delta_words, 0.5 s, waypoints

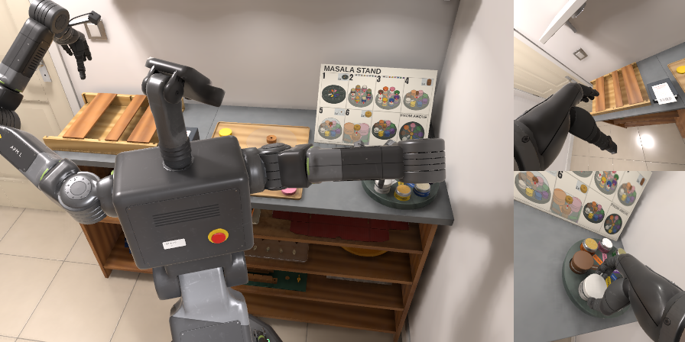R 377 980 1049, -5 100 6, 57 -2 82, 44, tips 16 16 124, 24 76 126, 6 74 125, -10 43 56, -22 42 51. L -537 587 1167, 0 100 1, 18 1 -98, 96, tips 15 12 123, 21 -106 124, 4 -106 125, -13 -107 122, -28 -104 102. Base. Camera 1053, -3 66 75, 100 5 0

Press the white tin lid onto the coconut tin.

R left 1 down 18 tipaway 0 close 15t501533491i498482496m500487496r500500500l500500500 L left 1 tipaway 0 B500500500
